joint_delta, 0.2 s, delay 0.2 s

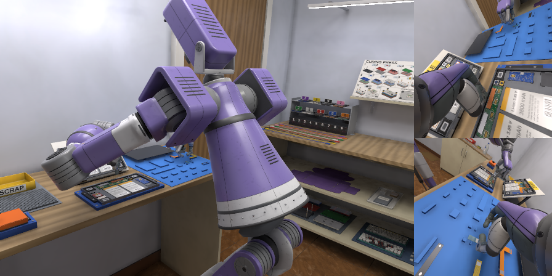R joints 75 53 -50 75 103 -80 -77, 498 -280 831, -5 1 -100, 5 100 1, 9, tips 17 30 106, 18 64 108, 7 43 74, -10 40 66. L joints 68 49 -53 114 56 -62 9, 486 113 856, 0 0 -100, -71 70 0, 0, tips 21 -44 80, 18 -48 125, 7 -43 74, -10 -40 66. Torso joints 415. Base. Camera -536 728 1316, 64 -72 -25, -74 -67 5

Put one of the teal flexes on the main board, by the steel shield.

R509495498474498474464499t500500500m500500500r500500500 Lt501500500i500499500m500500500r500499500 B500500500
